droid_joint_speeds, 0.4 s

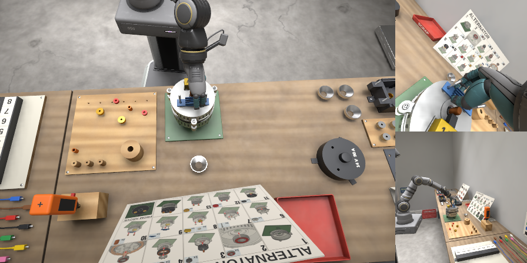R joints -24 25 10 95 -42 30 55, 530 253 155, 4 -2 -100, 99 14 3, 15, tips 13 25 104, 20 52 105, 6 53 106. Torso joints 570. Base. Camera 816 273 674, -35 -2 -94, -9 100 1

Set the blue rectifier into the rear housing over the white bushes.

[0.00, 0.00, 0.00, 0.00, 0.00, 0.00, 0.00, 0.82, -0.004, -0.041, 0.013, 0.003, 0.021, 0.005, 0.003, 0.022, 0.008, 0.000, 0.000, 0.000, 0.000]
